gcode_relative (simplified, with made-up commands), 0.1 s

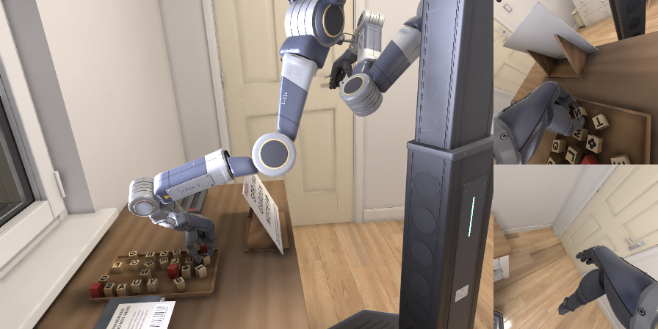R 422 -165 335, 0 0 -100, 100 0 0, 96, tips 15 -12 123, 21 106 124, 4 106 125, -13 107 122, -28 104 102. L 181 512 30, 0 0 -100, -26 97 0, 8, tips 15 -30 124, 15 -64 125, 6 -44 74, -10 -40 66, -21 -39 59. Base. Camera -587 724 550, 85 -40 -34, -46 -88 -10

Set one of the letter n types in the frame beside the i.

T2 G91 G1 X0.0 Y0.0 Z0.0 A0.0 B0.0 C0.0 S7.4
T2 M100 (index) -0.5 1.2 -0.3
